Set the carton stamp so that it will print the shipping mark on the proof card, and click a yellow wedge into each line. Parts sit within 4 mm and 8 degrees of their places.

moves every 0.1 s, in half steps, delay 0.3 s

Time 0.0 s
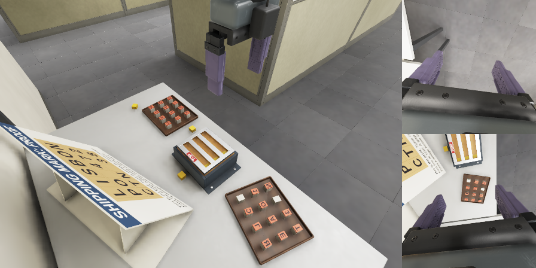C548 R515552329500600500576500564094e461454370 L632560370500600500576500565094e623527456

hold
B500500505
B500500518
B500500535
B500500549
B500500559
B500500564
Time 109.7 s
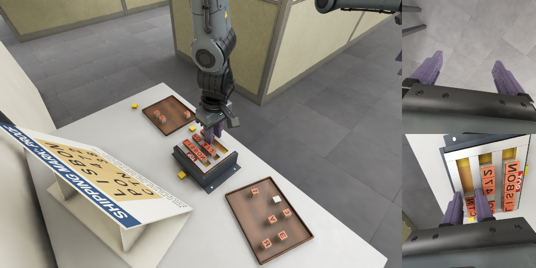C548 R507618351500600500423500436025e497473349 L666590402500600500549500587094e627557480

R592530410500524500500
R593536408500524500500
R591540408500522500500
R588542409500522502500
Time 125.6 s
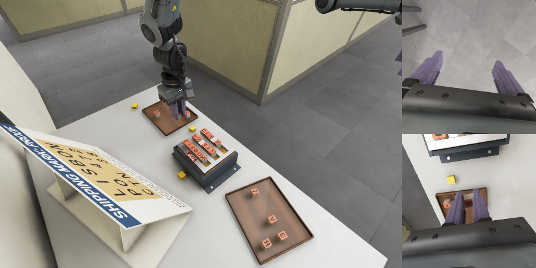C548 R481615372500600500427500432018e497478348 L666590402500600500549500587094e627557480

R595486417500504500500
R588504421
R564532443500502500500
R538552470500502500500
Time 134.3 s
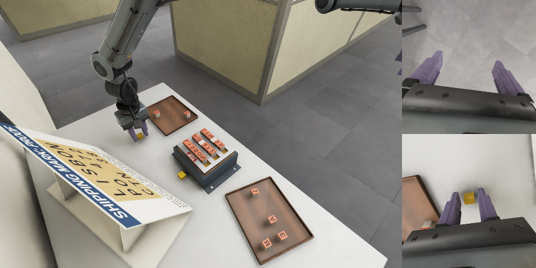C548 R441638370500600501423500436033e486510354 L666590402500600500549500587094e627557480

hold
hold
R502500498498502500500
R505502497498504500466
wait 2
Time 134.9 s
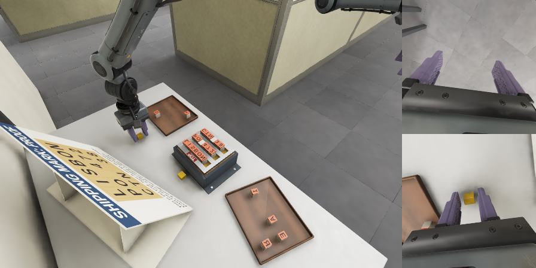C548 R440638370500600500423500436033e486510355 L666590402500600500549500587094e627557480

hold
hold
hold
R502496498
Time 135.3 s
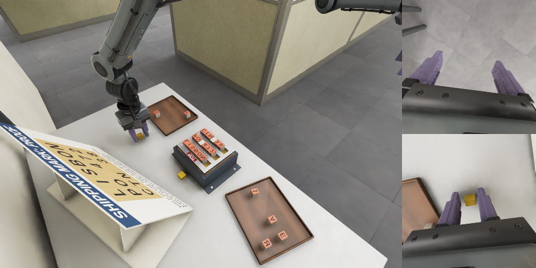C548 R441638370500600499422499437028e486510355 L666590402500600500549500587094e627557480

R515476489
R532456476
R561446456
R587444442
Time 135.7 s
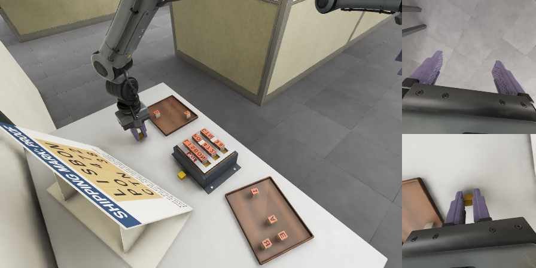C548 R442637370500600500422499437018e486510355 L666590402500600500549500587094e627557480

R599448436e537400482
R601450435502498498500
R599452436
R599452434
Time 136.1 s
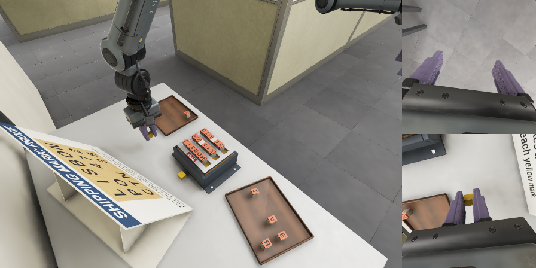C548 R457625359499600499422499437018e493494348 L666590402500600500549500587094e627557480

R601454433
R599458434
R599472434500498500500
R594492437
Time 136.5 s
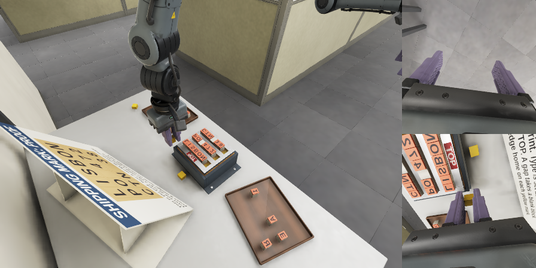C548 R479614344500600500423500437018e500474348 L666590402500600500549500587094e627558480

R568522454
R539546474
R514544491
R504530499
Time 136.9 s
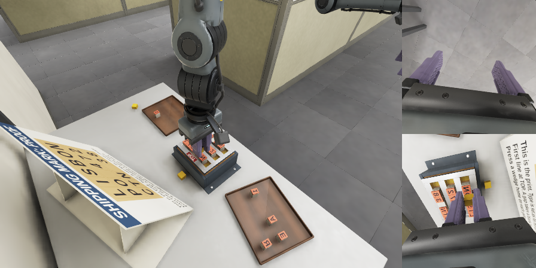C548 R500610330500600500423500436018e505466348 L666590402500600500549500587094e627558480

R500514500
hold
hold
R500500500
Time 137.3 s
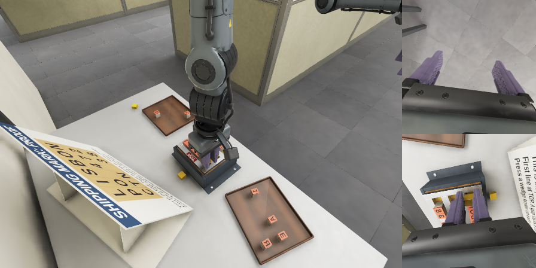C548 R503618328500600500423500436018e502474347 L666590402500600500549500587094e627558480

hold
R502504500
R502508502
R498506502
R496502499
R495502497
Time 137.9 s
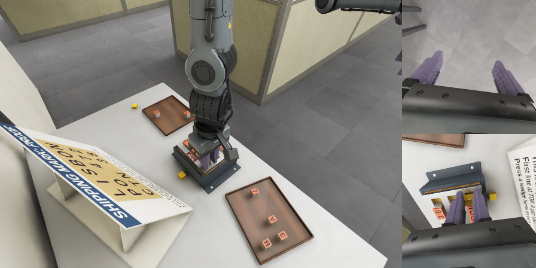C548 R503619328500600500423500436018e502475346 L666590402500600500549500587094e627558480

hold
R500502500
R502504500
hold
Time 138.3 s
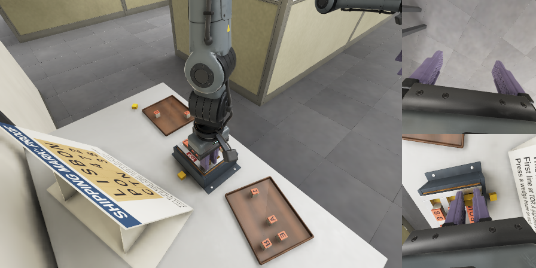C548 R502620328500600500423500436018e502476346 L666590402500600500549500587094e627558480

R502500500
hold
hold
R502508500
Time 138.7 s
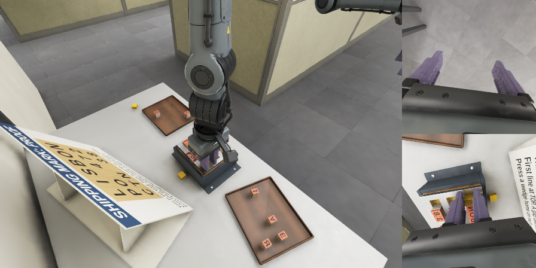C548 R503620328500600500423500436018e502477346 L666590402500600500549500587094e627558480

R502512500
R500510500
hold
hold
R500508500
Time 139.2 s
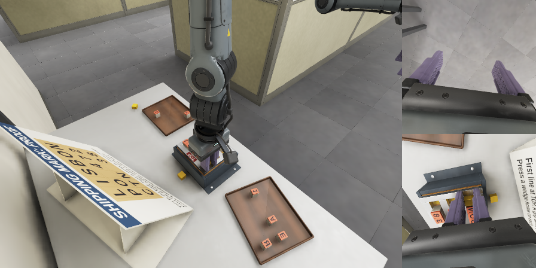C548 R503622328500600500423500436018e501478346 L666590402500600500549500587094e627558480

R500516500
R500524500
R500528500
hold
hold
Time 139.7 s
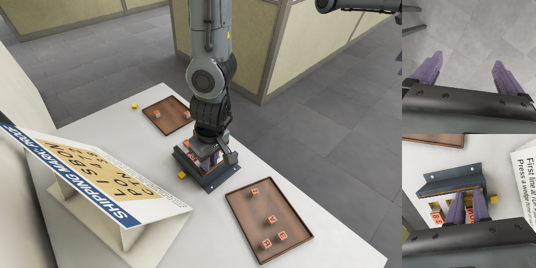C548 R503622328500600500423500436018e501479346 L666590402500600500549500587094e627557480

R500514500
R500502500
R500496500
R500492500
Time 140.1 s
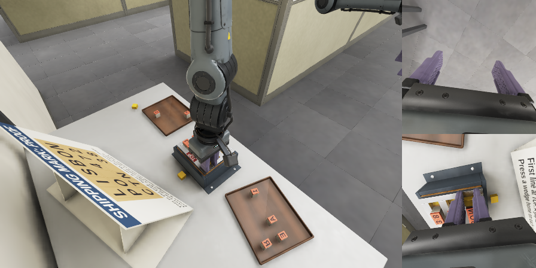C548 R503622328500600501423501436018e501479346 L666590402500600500549500587094e627557480

hold
hold
hold
R502478500
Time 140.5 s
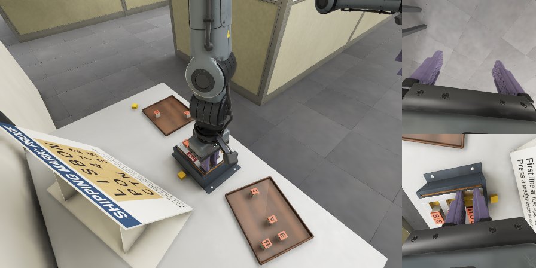C548 R503622328500600500423500436018e502478346 L666590402500600500549500587094e627558480

R507454504497502497500
R531448519485506486500
R555460537471512475500
R572482551460516468500
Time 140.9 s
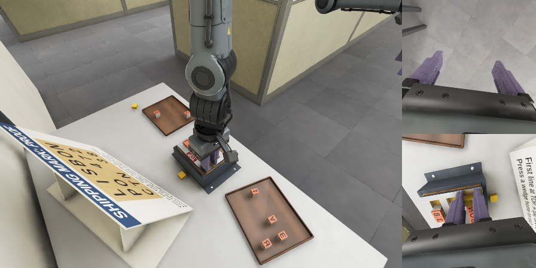C548 R503620328500600500423500436018e502476346 L666590402500600500549500587094e627558480

R582502555454518467500
R579514551456518469500
R570522545457516474500
R559540540460514479500
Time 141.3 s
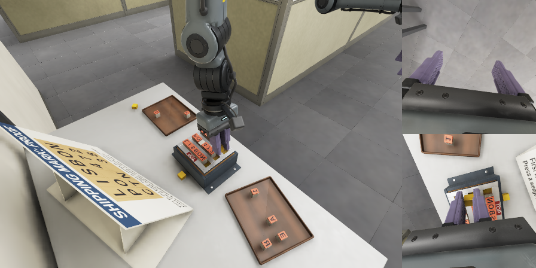C548 R514611335515597479418500442018e502468349 L666590402500600500549500587094e627558480

R549568536467514482500
R538586529474512488500
R524584520483506492500
R510568509493502496500
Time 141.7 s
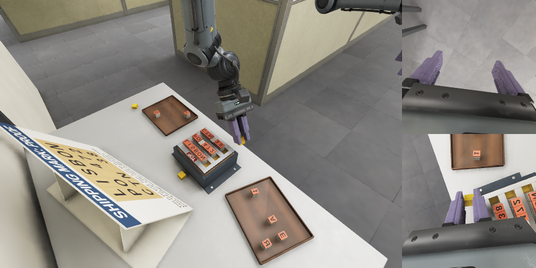C548 R530616345528580448412500453018e494493348 L666590402500600500549500587094e627558480

R502546500496500499500
R502526500498500500515
R502512502
hold
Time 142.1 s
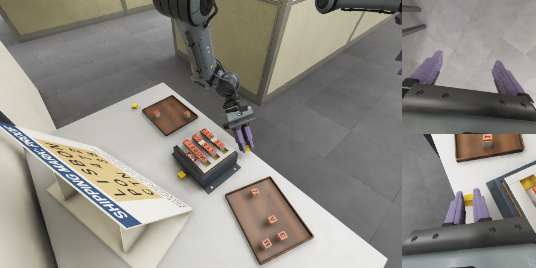C548 R535633349530571436409500458018e492524355 L666590402500600500549500587094e627557480

hold
hold
hold
R500498500503500503500
